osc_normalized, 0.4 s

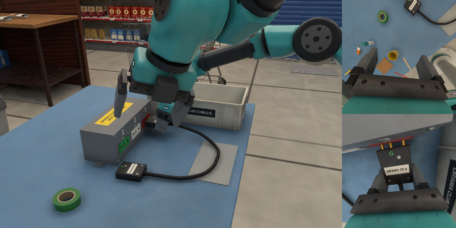R 867 -90 42, 28 7 -96, 25 -97 0, 54. L 660 251 276, 41 -1 -91, -66 -70 -29, 94. Camera 374 611 486, 50 -75 -43, -84 -55 -1

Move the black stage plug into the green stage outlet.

[-0.150, 0.004, 0.012, 0.002, 0.002, 0.000, 0.07, 0.001, -0.002, 0.000, 0.000, 0.000, -0.001, -1.00]
